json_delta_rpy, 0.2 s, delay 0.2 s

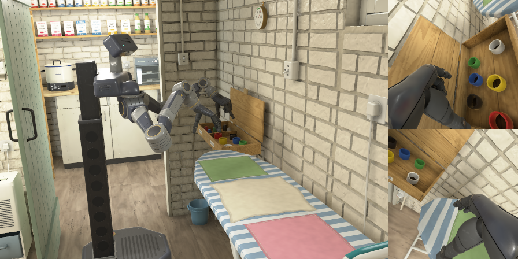R 423 -265 177, 0 0 -100, 100 0 0, 96, tips 15 -12 123, 21 106 124, 4 106 125, -13 107 122, -28 104 102. L 643 105 143, 26 0 -96, -48 87 -13, 72, tips 15 12 123, 16 -106 124, 6 -43 75, -10 -40 66, -21 -39 60. Base. Camera -19 -1925 651, 22 94 -26, 97 -23 -3

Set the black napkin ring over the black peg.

{"left": {"position": {"x": 8.5, "y": -4.2, "z": -14.6}, "rotation": {"roll": 4.7, "pitch": -2.1, "yaw": 3.1}, "grip": 0.47, "thumb": {"thumb_x": 0.1, "thumb_y": -4.7, "thumb_z": -0.3}, "index": {"index_x": 0.0, "index_y": 6.1, "index_z": -0.1}}}
